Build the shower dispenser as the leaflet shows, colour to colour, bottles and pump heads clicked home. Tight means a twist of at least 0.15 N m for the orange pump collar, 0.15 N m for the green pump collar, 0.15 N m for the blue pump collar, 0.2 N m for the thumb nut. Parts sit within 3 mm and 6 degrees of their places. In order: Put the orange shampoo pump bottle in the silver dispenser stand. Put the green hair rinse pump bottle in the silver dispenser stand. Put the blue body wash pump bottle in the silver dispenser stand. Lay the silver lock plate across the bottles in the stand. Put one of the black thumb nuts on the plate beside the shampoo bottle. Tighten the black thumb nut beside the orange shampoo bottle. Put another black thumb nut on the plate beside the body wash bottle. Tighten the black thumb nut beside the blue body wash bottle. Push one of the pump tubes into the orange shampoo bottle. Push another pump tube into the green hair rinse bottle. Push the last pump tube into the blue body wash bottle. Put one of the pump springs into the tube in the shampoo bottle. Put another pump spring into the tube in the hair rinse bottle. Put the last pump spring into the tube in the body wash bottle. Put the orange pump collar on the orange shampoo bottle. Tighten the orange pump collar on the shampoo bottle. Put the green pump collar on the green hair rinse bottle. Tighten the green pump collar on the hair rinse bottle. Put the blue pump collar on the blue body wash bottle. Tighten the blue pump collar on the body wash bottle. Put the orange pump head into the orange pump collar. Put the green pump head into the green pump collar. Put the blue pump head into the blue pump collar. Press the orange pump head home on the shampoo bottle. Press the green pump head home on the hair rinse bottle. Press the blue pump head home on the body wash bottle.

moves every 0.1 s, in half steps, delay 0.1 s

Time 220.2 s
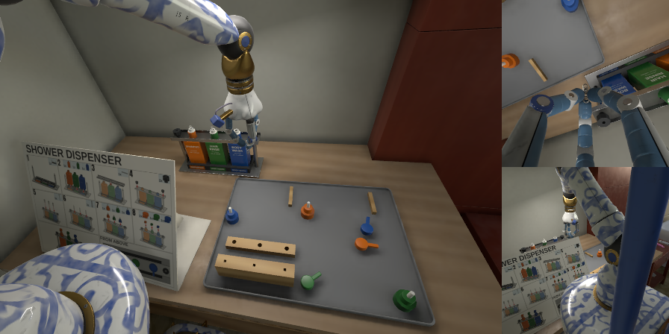C542 R488590376498600502458497591006t500490646i510506646m491505646e436492324

R461470602503500501500e493542533
R474488574e501536525
R486502543e502526516
R494506519503500501500
hold
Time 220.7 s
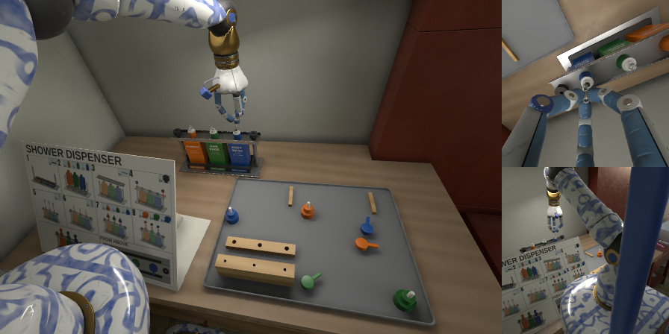C542 R481585395498600503459497591006t500490646i510506646m491505646e434502331

R500500500503500501500
hold
hold
R499504498i499498499m503500499
R499508496502498499500
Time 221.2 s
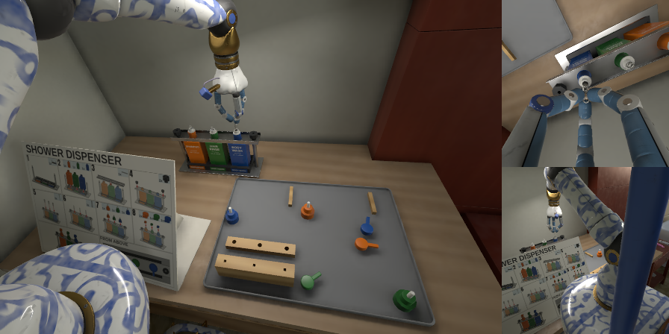C542 R481585396497600504459495591006t500490646i510506646m491505646e435502331

R499508498
R499508498
R500506500
hold
hold
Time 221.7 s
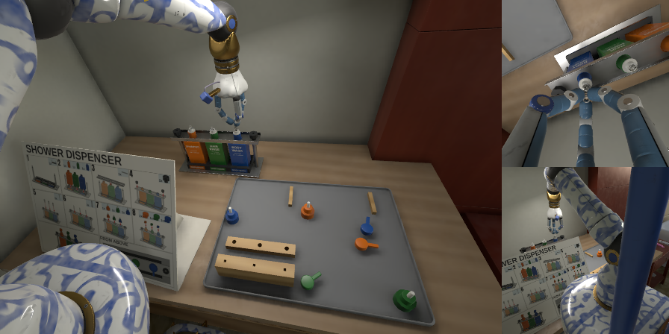C542 R481587396498600505458494590006t500490646i511506646m491506646e434501331

R500510500i497499499m502498499
R500522500
R500530500
R500526500
R500516500
hold
